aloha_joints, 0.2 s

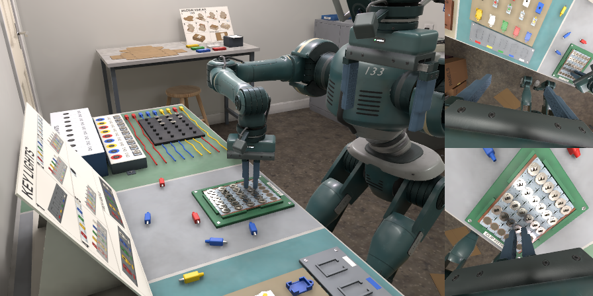R joints 92 14 -89 89 -89 91 25, 456 -3 34, 1 0 -100, 76 -65 1, 11. L joints 144 44 -122 75 -56 108 -154, 456 323 307, 0 0 -100, 0 -100 0, 110. Torso joints 249. Base. Camera 950 663 501, -48 -77 -41, -84 54 -3
[2.521, 0.761, -2.127, 1.309, -0.984, 1.893, -2.689, 1.00, 1.606, 0.247, -1.559, 1.546, -1.545, 1.594, 0.441, 0.10, 0.249, 0.000, 0.000, 0.000]

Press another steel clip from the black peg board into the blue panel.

[2.521, 0.761, -2.127, 1.309, -0.984, 1.893, -2.689, 1.00, 1.605, 0.247, -1.560, 1.546, -1.546, 1.594, 0.441, 0.10, 0.249, 0.000, 0.000, 0.000]
